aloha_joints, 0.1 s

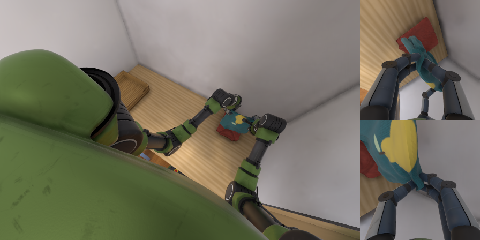R joints -6 9 110 2 -108 4, 618 -160 278, 76 7 -64, 65 1 76, 0, tips 0 -12 143, 12 6 147, -12 3 146. L joints -20 14 102 17 -59 164, 613 -22 278, 23 -21 -95, 77 -56 31, 2, tips 0 11 144, 12 -8 146, -12 -8 146. Torso joints 770. Base. Camera 87 34 955, 38 25 -89, 55 -84 0
[-0.353, 0.242, 1.772, 0.298, -1.038, 2.862, 0.01, 0.000, 0.011, 0.144, 0.012, -0.008, 0.146, -0.012, -0.008, 0.146, -0.110, 0.153, 1.916, 0.032, -1.892, 0.067, 0.00, 0.000, -0.012, 0.143, 0.012, 0.006, 0.147, -0.012, 0.003, 0.146, 0.770, 0.000, 0.000, 0.000]

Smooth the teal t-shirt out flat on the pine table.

[-0.354, 0.241, 1.775, 0.298, -1.040, 2.862, 0.00, 0.000, -0.010, 0.134, 0.012, 0.009, 0.138, -0.012, 0.008, 0.138, -0.110, 0.151, 1.916, 0.032, -1.891, 0.067, 0.00, 0.000, 0.009, 0.133, 0.012, -0.013, 0.137, -0.012, -0.014, 0.137, 0.795, 0.000, 0.000, 0.000]
